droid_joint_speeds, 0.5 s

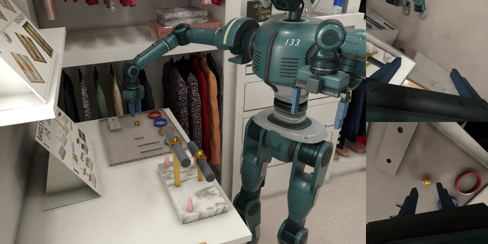R joints 56 88 -79 83 92 -67 -120, 349 -584 73, 0 0 -100, -91 -41 0, 42. L joints 116 71 -90 131 -66 103 -117, 308 267 338, 0 0 -100, 0 100 0, 110. Torso joints 511. Base. Camera 1034 617 710, -56 -69 -46, -77 64 -4

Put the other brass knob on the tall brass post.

[-0.05, -0.04, -0.03, -0.05, 0.00, 0.07, -0.01, 0.62, 0.00, 0.00, 0.00, 0.00, 0.00, 0.00, 0.00, 0.00, 0.000, 0.000, 0.000, 0.000]
